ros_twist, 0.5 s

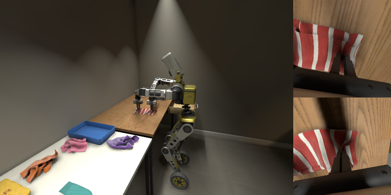R 342 -4 858, 0 1 -100, -100 -5 0, 2. L 513 5 858, 0 -1 -100, 100 6 0, 11. Base. Camera -75 1284 1430, 33 -90 -29, -94 -34 -3

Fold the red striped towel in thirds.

right_twist: {linear: {x: 0.000, y: 0.000, z: 0.013}, angular: {x: 0.00, y: 0.00, z: 0.00}}
right_gripper: {position: 0.000}
left_twist: {linear: {x: 0.000, y: 0.000, z: 0.013}, angular: {x: 0.00, y: 0.00, z: 0.00}}
left_gripper: {position: 0.006}
cmd_vel: {linear: {x: 0.000, y: 0.000}, angular: {z: 0.000}}
